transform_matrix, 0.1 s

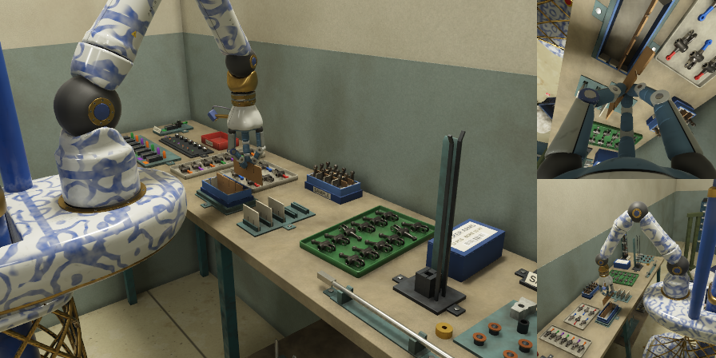R 456 115 116, 0 -1 -100, 100 0 0, 0, tips 0 -8 146, 5 4 146, -6 4 145. Base. Camera -178 -898 539, 53 77 -37, 81 -58 -4
matrix: 0.001 1.000 0.000 0.456 1.000 -0.001 -0.005 0.115 -0.005 0.000 -1.000 0.116; gripper: 0.000; thumb: 0.000 -0.008 0.146; index: 0.005 0.004 0.146; middle: -0.006 0.004 0.145
base: 0.000 0.000 0.000

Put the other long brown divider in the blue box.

matrix: 0.000 1.000 -0.004 0.431 1.000 0.000 -0.002 0.156 -0.002 -0.004 -1.000 0.117; gripper: 0.019; thumb: 0.000 0.012 0.133; index: -0.017 -0.013 0.127; middle: 0.017 -0.010 0.126
